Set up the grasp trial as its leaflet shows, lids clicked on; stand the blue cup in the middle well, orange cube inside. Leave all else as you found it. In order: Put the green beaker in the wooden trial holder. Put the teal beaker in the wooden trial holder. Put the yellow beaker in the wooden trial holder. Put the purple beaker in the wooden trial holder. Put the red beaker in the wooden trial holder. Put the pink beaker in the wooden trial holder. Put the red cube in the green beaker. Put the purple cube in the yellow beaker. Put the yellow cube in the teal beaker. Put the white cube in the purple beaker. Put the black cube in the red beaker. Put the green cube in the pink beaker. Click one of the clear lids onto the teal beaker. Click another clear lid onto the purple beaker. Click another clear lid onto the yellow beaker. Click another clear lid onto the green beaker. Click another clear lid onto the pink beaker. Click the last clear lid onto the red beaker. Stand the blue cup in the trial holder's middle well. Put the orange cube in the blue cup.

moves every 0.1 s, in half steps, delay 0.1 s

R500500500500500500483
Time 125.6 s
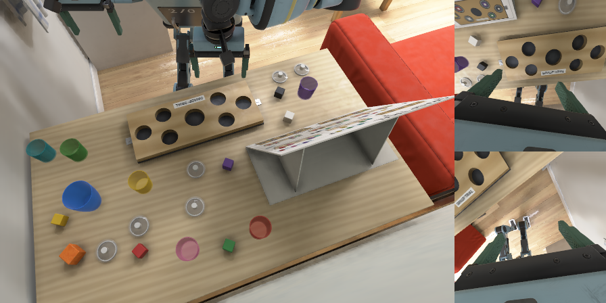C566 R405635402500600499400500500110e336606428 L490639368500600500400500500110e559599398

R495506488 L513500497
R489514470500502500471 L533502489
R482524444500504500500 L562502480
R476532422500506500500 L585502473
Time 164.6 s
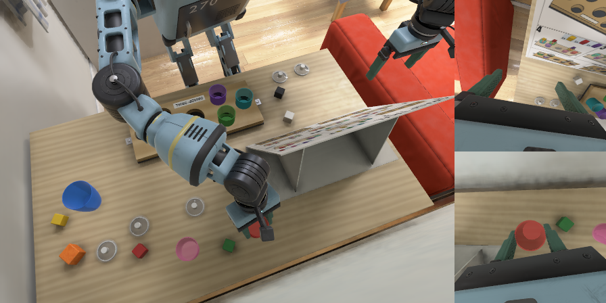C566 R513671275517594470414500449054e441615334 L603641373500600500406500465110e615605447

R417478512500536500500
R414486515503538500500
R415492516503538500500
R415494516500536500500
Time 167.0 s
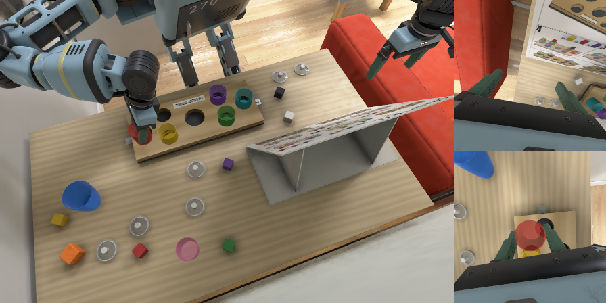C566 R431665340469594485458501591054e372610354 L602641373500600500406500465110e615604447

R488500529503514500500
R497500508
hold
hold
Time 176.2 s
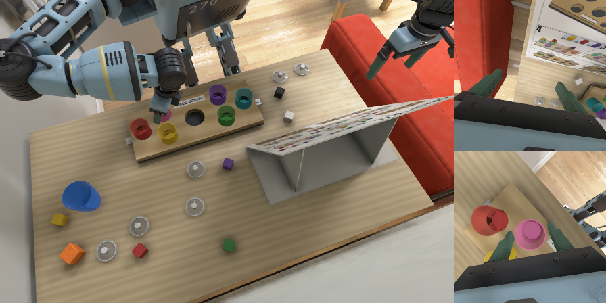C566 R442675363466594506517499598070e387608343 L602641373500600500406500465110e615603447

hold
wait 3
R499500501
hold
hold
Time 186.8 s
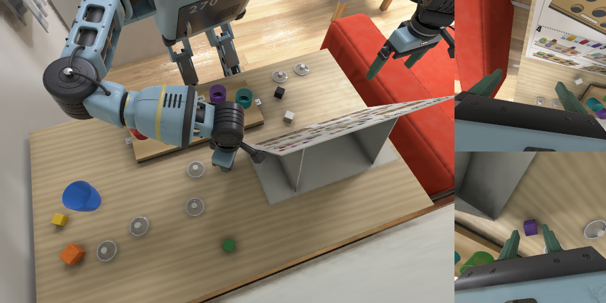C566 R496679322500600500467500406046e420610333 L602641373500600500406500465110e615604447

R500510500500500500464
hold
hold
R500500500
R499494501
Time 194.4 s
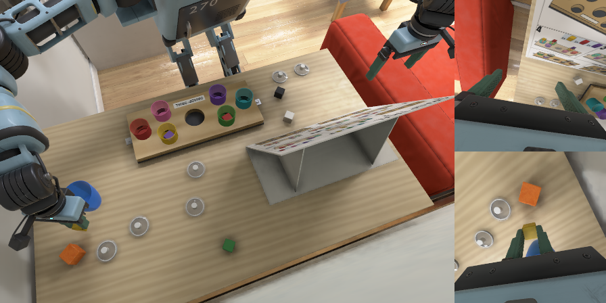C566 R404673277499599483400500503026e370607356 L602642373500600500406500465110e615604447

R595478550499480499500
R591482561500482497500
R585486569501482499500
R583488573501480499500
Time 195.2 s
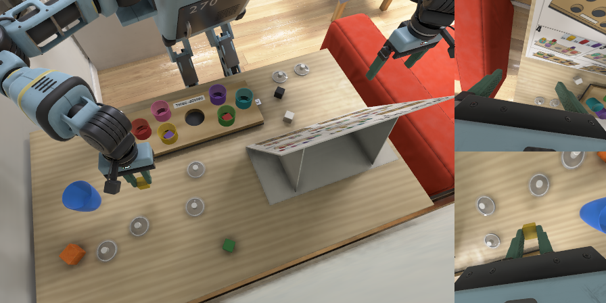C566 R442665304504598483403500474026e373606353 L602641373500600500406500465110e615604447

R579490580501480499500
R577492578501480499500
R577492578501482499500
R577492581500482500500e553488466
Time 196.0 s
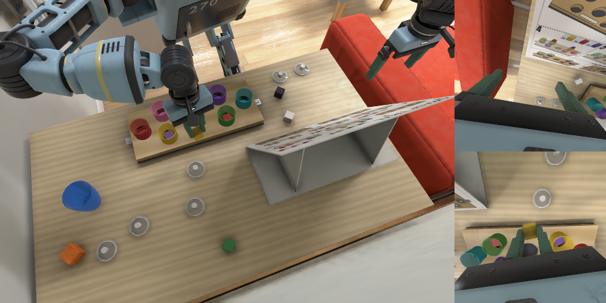C566 R476662340509598484414500448026e392601341 L602641373500600500406500465110e615604447

R574498581500488500500e601488472
R574498584e606488475
R574498584e613492483
R573500582e615494491
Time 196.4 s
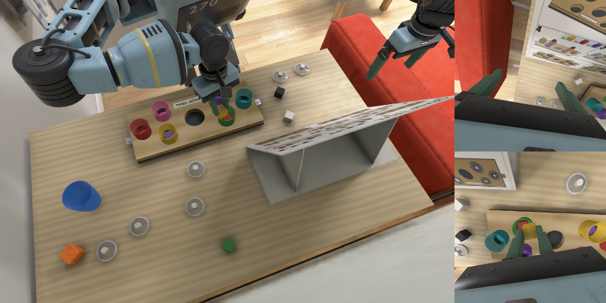C566 R492662358510598485418499443026e414599334 L602642373500600500406500465110e615604447

R569500578e613494501
R557502564e594498507
R540502545e562498507
R521500524e530498503
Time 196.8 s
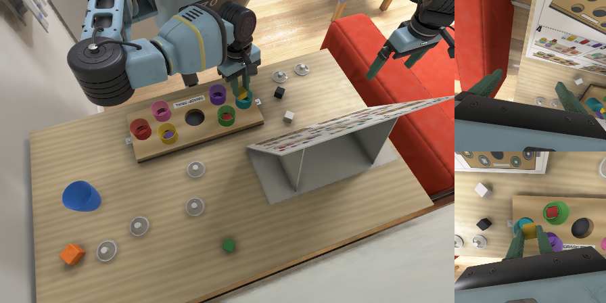C566 R506662373510598485418499443026e438598334 L603641373500600500406500465110e615604447

hold
hold
hold
hold
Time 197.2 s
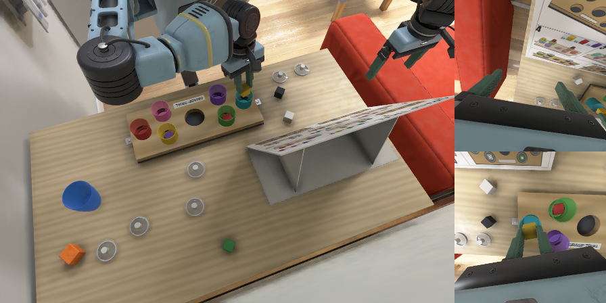C566 R508662375510598486418500443026e442598335 L602641373500600500406500465110e615604447

hold
R500506500
R501514501
R501528501
R501534501
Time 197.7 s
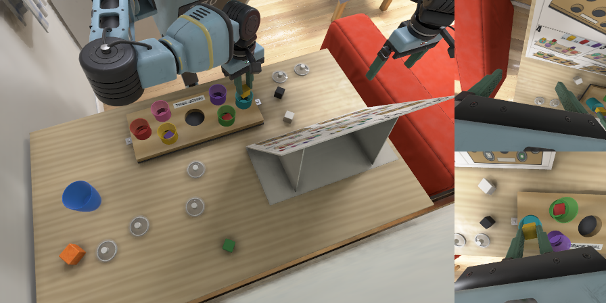C566 R508664375510598485418500443026e442599335 L602641373500600500406500465110e615604447

R500526500
R500514500500500500510
hold
hold
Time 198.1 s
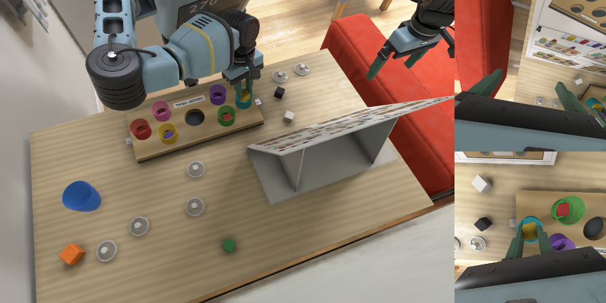C566 R508669375510598485418500443034e443602335 L602641373500600500406500465110e615604447

hold
hold
hold
R501498499
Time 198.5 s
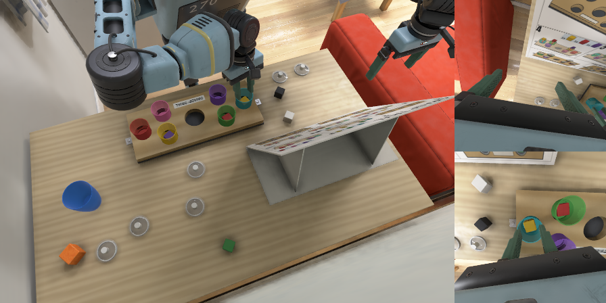C566 R508669375510598485418500443036e443603335 L602641373500600500406500465110e615604447

R506484498503494500500
R513470497504488502500
R536474489504480504500
R561488481505472506510
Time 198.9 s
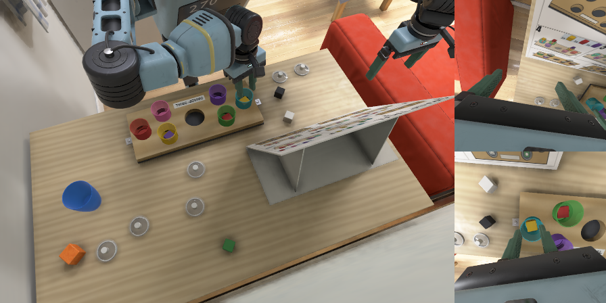C566 R510665374510599488422500438036e443601335 L602641373500600500406500465110e615604447

R572506479508470506500
R574520478508468506500
R571526477505468506500
R569528479504468507500
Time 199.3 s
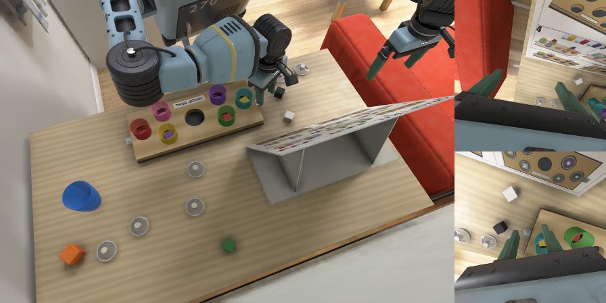C566 R525667369507600495438500421046e452603337 L602641373500600500406500465110e615604447

R569528479504468507500
R566526479504470507500
R555522481504476504500
R539518487503482503500
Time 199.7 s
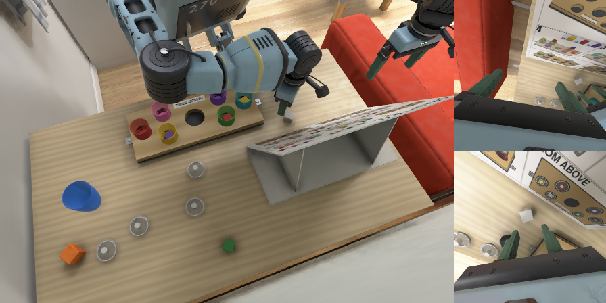C566 R540672365501600500458500409046e464607342 L602641373500600500406500465110e615604447

R520508493
hold
hold
R500500500
R500504500
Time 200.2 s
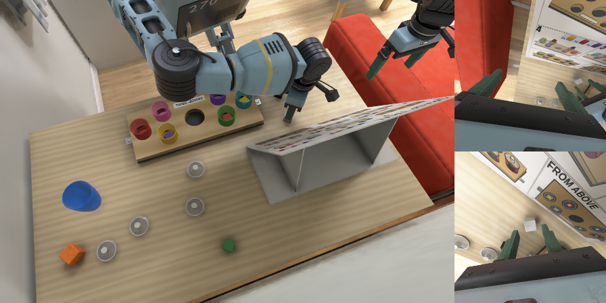C566 R544674363500600500463500407046e469609344 L602641373500600500406500465110e615604447

R500516500500502500500
R500528500499506501500
R500534500500506500500
R500530500500504500460
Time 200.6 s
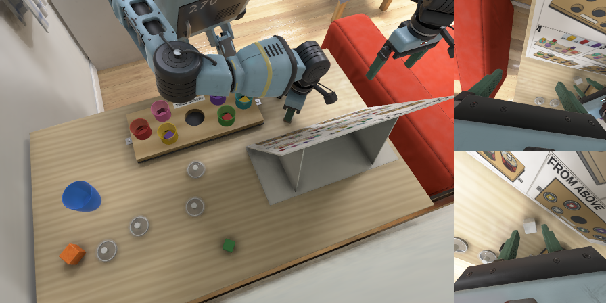C566 R544677363500600500461500408046e469611345 L602641373500600500406500465110e615604447

R500520500500502500460
R501510501500500500460
R500502500500500500471
hold
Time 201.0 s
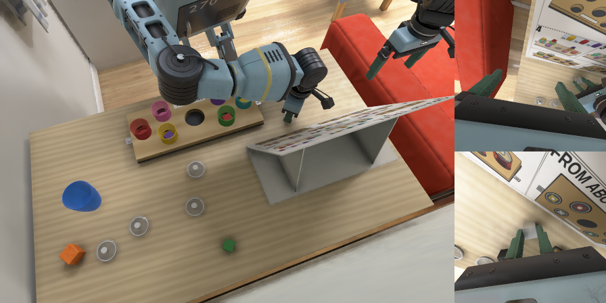C566 R544682363500600500459500409026e470613345 L602641373500600500406500465110e615604447

R500500500
R500494500
R496476501500502500500
R489454502500504500500
R464440508500508500500
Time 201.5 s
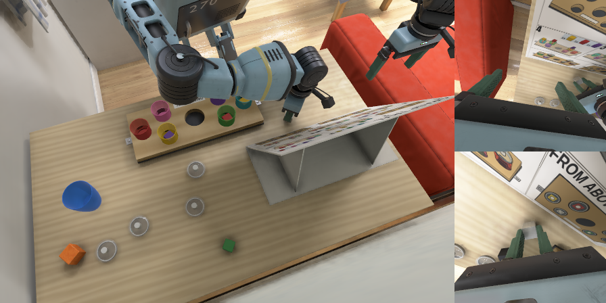C566 R543678364500600500458500409026e469611344 L602641373500600500406500465110e615604447

R440434516500510500500e449452473
R418444522500512500500
R406456524501512501500
R399470525501512501500
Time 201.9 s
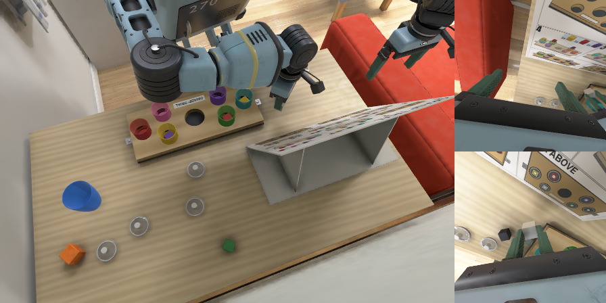C566 R532667367501600499452500412026e459603340 L602641373500600500406500465110e615604447

R398478526501514501500
R396484528501514501500
R395484526501512501500
R395490526500512503500
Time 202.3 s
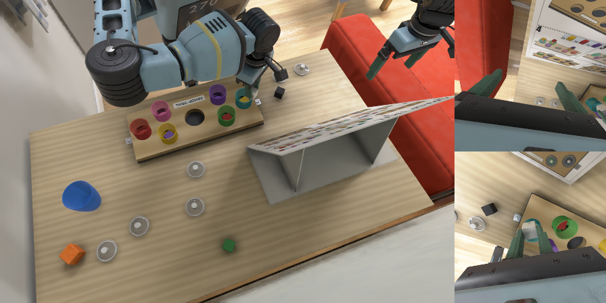C566 R507661373501600500443500418026e438599334 L602641373500600500406500465110e615604447

R401498527500512503500e425490494
R425508521501510501500
R452516513501508501500
R477514507
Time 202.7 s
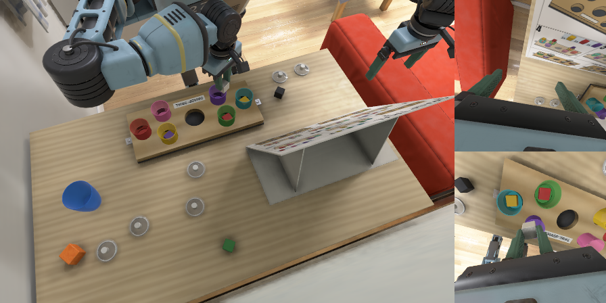C566 R490661378501600500437500422026e427598333 L602641373500600500406500465110e615604447

hold
hold
R500500500
R500502500
R500506500
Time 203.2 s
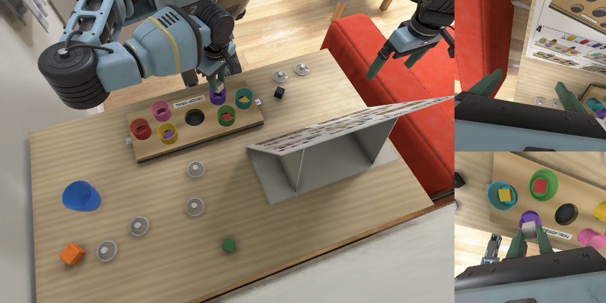C566 R487662378500600500436500423026e425600333 L602641373500600500406500465110e615604447

R500514500
R499528501
R499536501
R500528500
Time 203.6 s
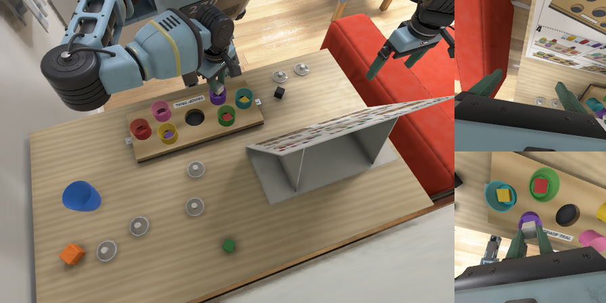C566 R487666378500600500436500423026e425602333 L602641373500600500406500465110e615604447

R500514500500500500510
hold
R500500500
hold
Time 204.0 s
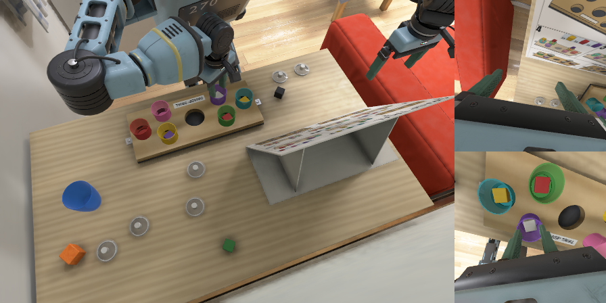C566 R487670379500600500436500423036e425605333 L602641373500600500406500465110e615604447

hold
hold
hold
R510482502500498500500
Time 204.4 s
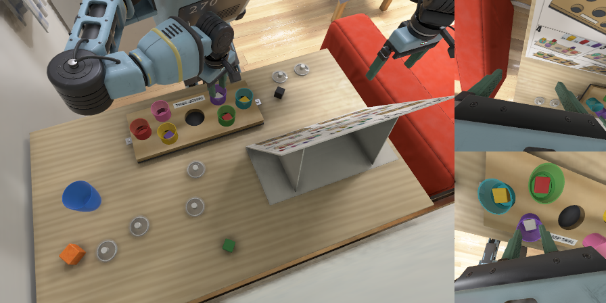C566 R487670379500600500436500423036e425604333 L602641373500600500406500465110e615604447

R525464504500496500500
R556468509500492500500e561474505
R588482515500490500510e589484507
R604496518500488500500e604496515
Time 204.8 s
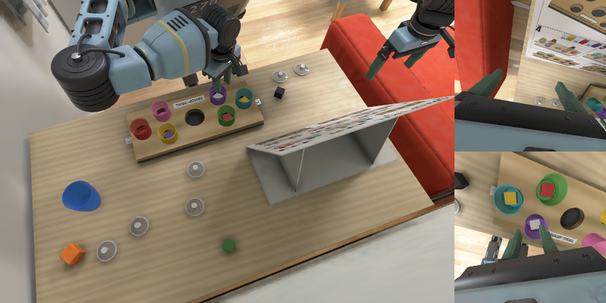C566 R493664380500600500439500421036e432601333 L602641373500600500406500465110e615604447

R606508521500488500500e605506522
R606516521500488497500e599514527
R605522519500488497500e592518531
R604526518499488499500e588520537
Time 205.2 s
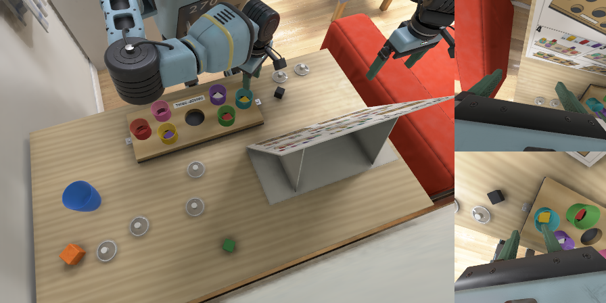C566 R519666384500600500447500415046e459603339 L602642373500600500406500465110e615604447

R597530516499488499500e581522540
R573534513501490499500e558524532
R544534507501494499500
R520522501
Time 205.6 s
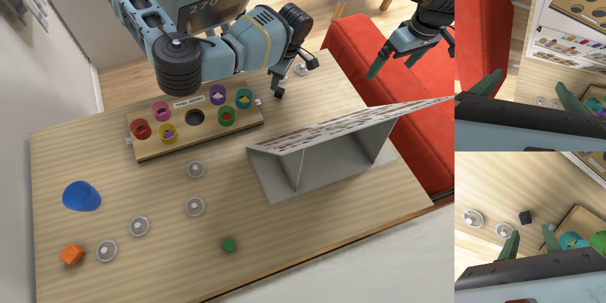C566 R536671387499600500453500412046e471606345 L603641373500600500406500465110e615604447

hold
hold
hold
R499516499499498499500
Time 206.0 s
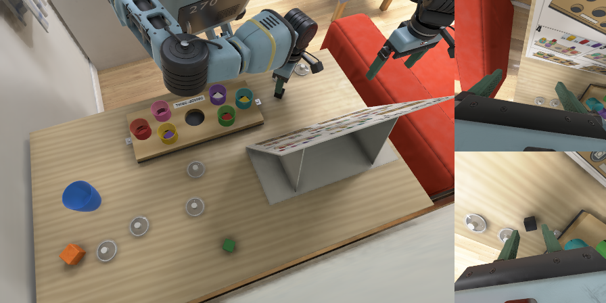C566 R538674387500600500454500411046e473608347 L602641373500600500406500465110e615604447

R500532497
R500538497
R500534500500500500460
R500522500500500500460
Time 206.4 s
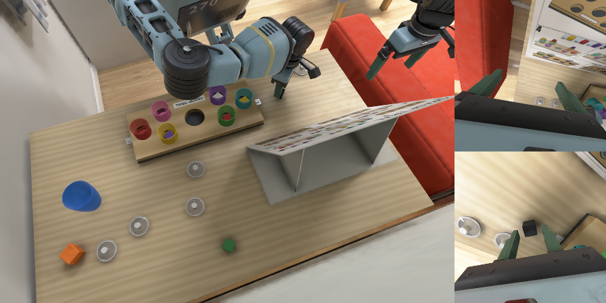C566 R538680387500600500455500411046e473611347 L602641373500600500406500465110e615604447

R500510500500500500460
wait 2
R500500500
R500494500
R497476500
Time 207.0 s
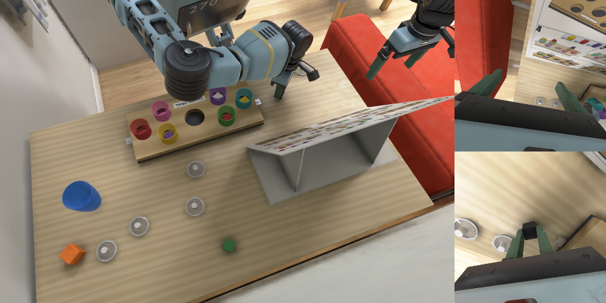C566 R538682387500600500455500411026e473612347 L602641373500600500406500465110e615604447

R492454497500502500500
R475434490500504500500
R456424483500506500500
R432434475501506501500
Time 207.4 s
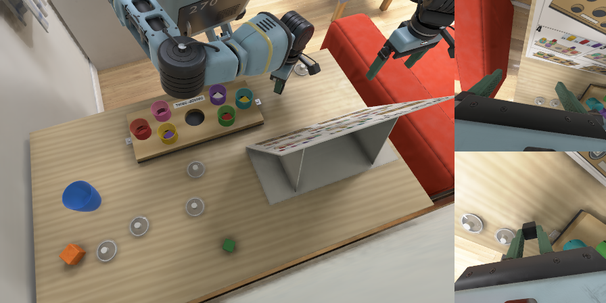C566 R536673386501600500453500412026e470607345 L603641373500600500406500465110e615604447

R414454466501504501500
R406474463501506501500
R400486463500506503500e400482468
R400496463499506501500
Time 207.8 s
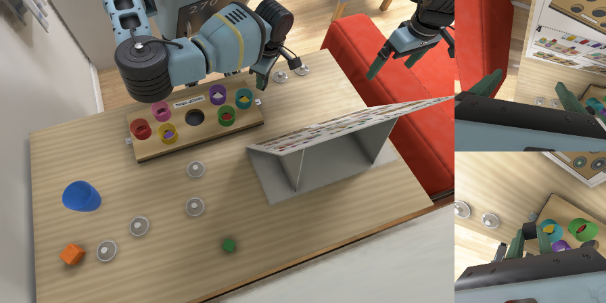C566 R519662380501600500450501414026e453601337 L602641373500600500406500465110e615604447

R400500463500506500500
R399504461501506501500
R399502461
R400502463500504503500e383500507
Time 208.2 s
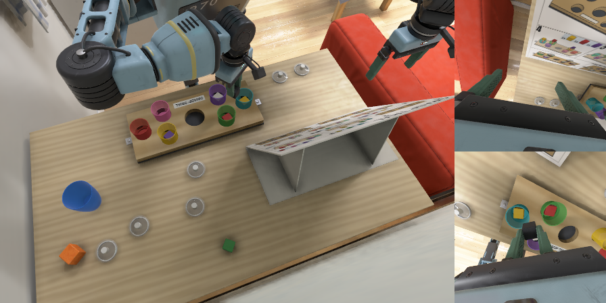C566 R494662370501600500446501416026e422601333 L602641373500600500406500465110e615604447

R400502463499506501500e380500518
R400502463500506500500e371504529
R400502463501506501500e372510539
R400502463501506501500e378510552
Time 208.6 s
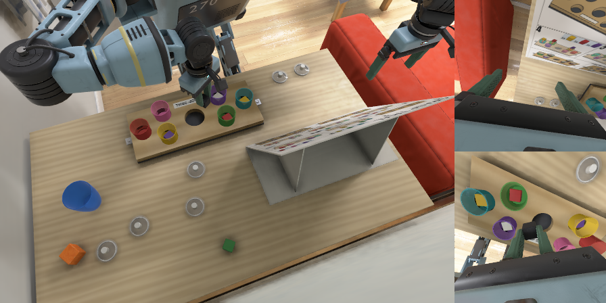C566 R475662363501600500443500418026e402601337 L602641373500600500406500465110e615604447

R403500463499506501500
R400502463499506501500
R400502463
R402500461500504500500
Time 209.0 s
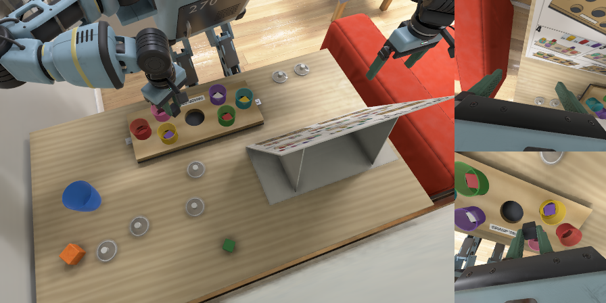C566 R453662355501600500439500421026e376604351 L602641373500600500406500465110e615604447

R406502463500506500500
R427502471501506501500
R449500481
R474500488
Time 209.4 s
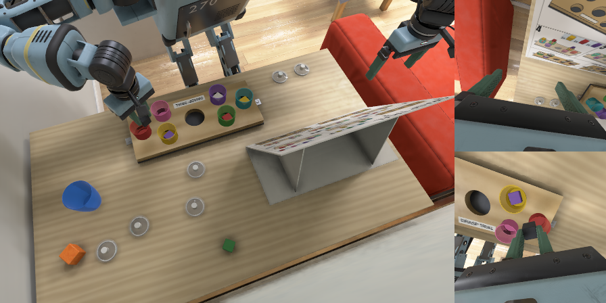C566 R434663348501600500436501423026e359607369 L602641373500600500406500465110e615604447

hold
R500500500
hold
hold
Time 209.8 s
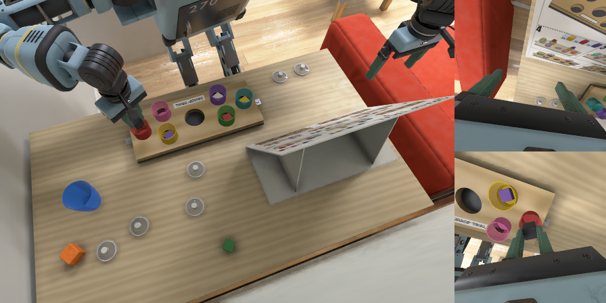C566 R430663346500600500436500423026e357607371 L602641373500600500406500465110e615604447

R500506500
R499514499
R499526499
R500534500
